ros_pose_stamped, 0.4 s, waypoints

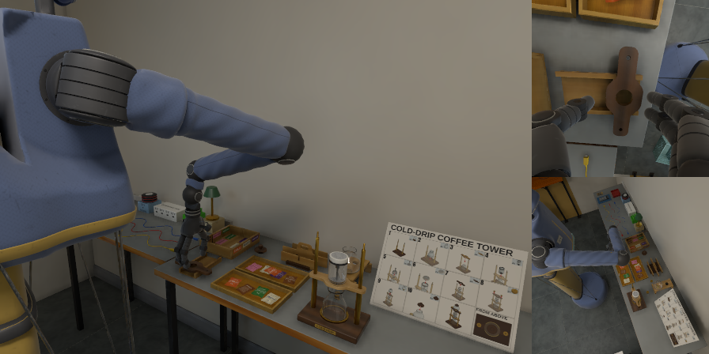R 519 144 66, -1 0 -100, -97 -26 1, 86, tips 0 -55 177, 15 53 178, -15 53 178. Base. Camera -183 -968 735, 68 69 -25, 71 -70 2
pose: {position: {x: 0.5193, y: 0.1435, z: 0.0658}, orientation: {x: 0.793, y: -0.609, z: -0.004, w: 0.002}}
gripper: {position: 0.0856}
thumb: {thumb_x: 0.0000, thumb_y: -0.0550, thumb_z: 0.1766}
index: {index_x: 0.0152, index_y: 0.0533, index_z: 0.1780}
middle: {middle_x: -0.0152, middle_y: 0.0530, middle_z: 0.1778}
base: {forward: 0.0000, left: 0.0000, turn_left: 0.000}

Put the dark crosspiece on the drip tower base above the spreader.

pose: {position: {x: 0.5138, y: 0.1403, z: 0.0382}, orientation: {x: 0.784, y: -0.621, z: -0.004, w: 0.004}}
gripper: {position: 0.0861}
thumb: {thumb_x: 0.0000, thumb_y: -0.0553, thumb_z: 0.1766}
index: {index_x: 0.0152, index_y: 0.0538, index_z: 0.1780}
middle: {middle_x: -0.0152, middle_y: 0.0533, middle_z: 0.1778}
base: {forward: 0.0004, left: 0.0005, turn_left: 0.000}
